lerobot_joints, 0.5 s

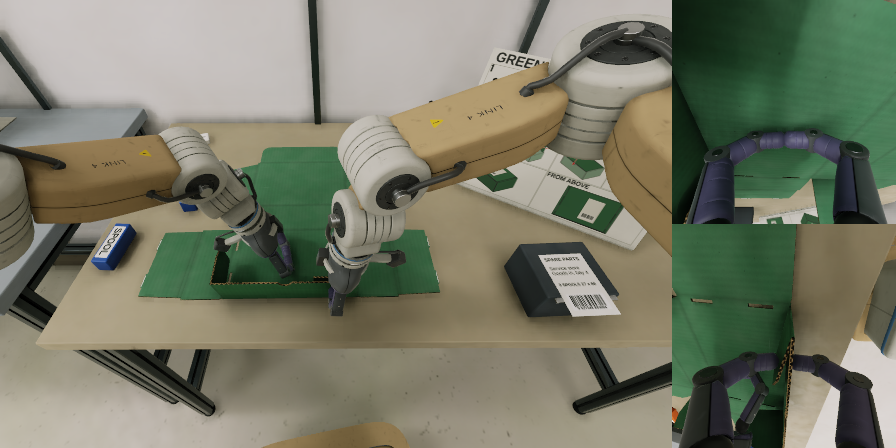R joints 98 7 -108 105 -65 -11 15, 375 -57 843, 20 15 -97, -97 17 -18, 10, tips 0 -13 127, 0 13 127. L joints 90 -1 -118 59 -44 18 -17, 475 11 797, 4 -36 -93, 100 7 2, 0, tips 0 7 124, 0 -5 124. Torso joints 466. Base. Head -10 49. Camera 98 -14 1333, 64 -12 -76, -18 -98 0
{"right_j1.pos": 97.8, "right_j2.pos": 7.2, "right_j3.pos": -107.8, "right_j4.pos": 104.9, "right_j5.pos": -65.0, "right_j6.pos": -11.1, "right_j7.pos": 15.2, "right_grip.pos": 8, "right_thumb_x.pos": 0.0, "right_thumb_y.pos": -13.4, "right_thumb_z.pos": 127.5, "right_index_x.pos": 0.0, "right_index_y.pos": 13.2, "right_index_z.pos": 126.9, "left_j1.pos": 90.1, "left_j2.pos": -0.9, "left_j3.pos": -117.7, "left_j4.pos": 59.1, "left_j5.pos": -44.1, "left_j6.pos": 18.4, "left_j7.pos": -17.2, "left_grip.pos": 0, "left_thumb_x.pos": 0.0, "left_thumb_y.pos": 7.2, "left_thumb_z.pos": 123.9, "left_index_x.pos": 0.0, "left_index_y.pos": -5.5, "left_index_z.pos": 124.0, "t1.pos": 466.2, "forward.pos": 0.0, "left.pos": 0.0, "turn_left.pos": 0.0, "pan.pos": -10.2, "tilt.pos": 49.0}

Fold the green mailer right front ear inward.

{"right_j1.pos": 98.4, "right_j2.pos": 8.5, "right_j3.pos": -108.5, "right_j4.pos": 108.7, "right_j5.pos": -65.7, "right_j6.pos": -14.9, "right_j7.pos": 17.0, "right_grip.pos": 34, "right_thumb_x.pos": 0.0, "right_thumb_y.pos": -31.3, "right_thumb_z.pos": 130.2, "right_index_x.pos": 0.0, "right_index_y.pos": 30.1, "right_index_z.pos": 130.6, "left_j1.pos": 88.3, "left_j2.pos": -1.1, "left_j3.pos": -118.4, "left_j4.pos": 58.1, "left_j5.pos": -43.4, "left_j6.pos": 18.3, "left_j7.pos": -17.7, "left_grip.pos": 0, "left_thumb_x.pos": 0.0, "left_thumb_y.pos": 7.2, "left_thumb_z.pos": 128.0, "left_index_x.pos": 0.0, "left_index_y.pos": -4.6, "left_index_z.pos": 127.3, "t1.pos": 465.4, "forward.pos": 0.0, "left.pos": -0.1, "turn_left.pos": 0.0, "pan.pos": -10.2, "tilt.pos": 49.0}
